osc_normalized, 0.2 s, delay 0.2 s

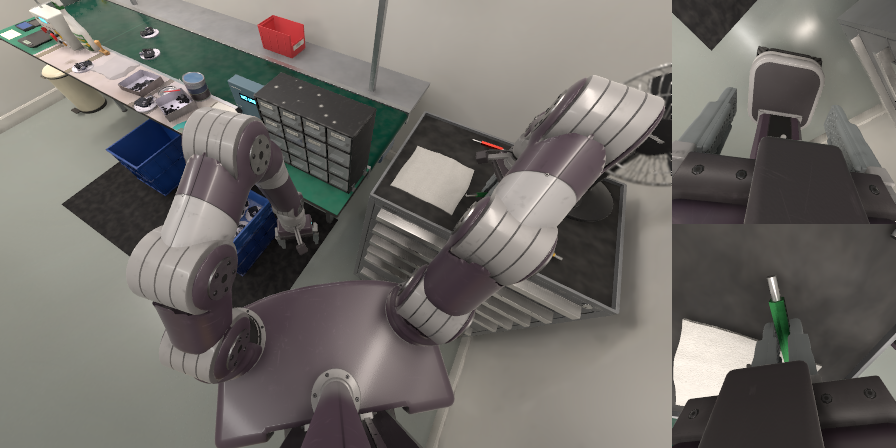R 348 -511 350, 0 -1 -100, -99 12 0, 14. L 345 56 208, 0 0 -100, 0 -100 0, 94. Base. Camera 5 -11 930, 47 -7 -88, -15 -99 0

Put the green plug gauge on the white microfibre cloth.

[0.188, 0.191, -0.003, 0.009, 0.006, 0.396, 0.99, 0.000, 0.000, 0.000, 0.000, 0.000, 0.000, -1.00, 0.000, 0.000, 0.000]
